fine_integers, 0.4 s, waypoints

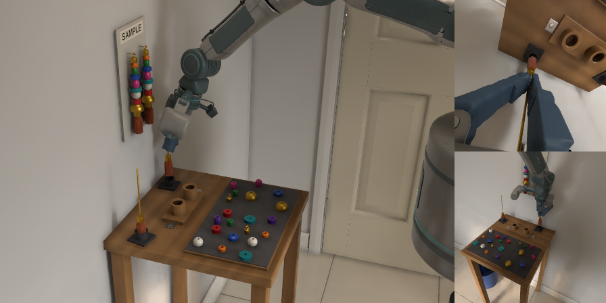R 805 88 925, 32 13 -94, -39 92 0, 2. Base. Camera -44 1178 1609, 47 -76 -45, -85 -53 1
80456,8816,92509,-5554,27330,947,221,0,0,0

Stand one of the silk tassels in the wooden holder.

77178,9886,95664,-6740,27082,1141,0,-12,3,0
